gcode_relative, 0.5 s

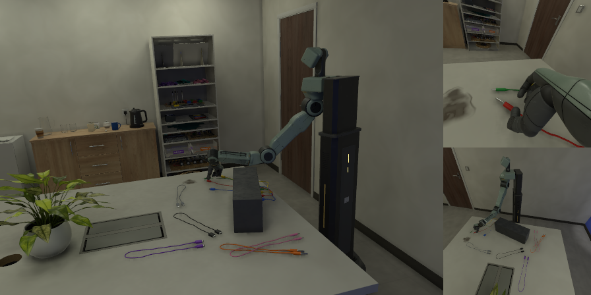R 569 456 779, 32 15 -93, 42 -91 0, 15, tips 22 33 129, 23 80 130, 8 53 89, -13 48 79. Base. Camera -1241 1668 1574, 78 -57 -26, -60 -80 -5

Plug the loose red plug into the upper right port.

G91 G1 X8.8 Y5.1 Z-28.3 A0.0 B0.0 C0.0 S14.6
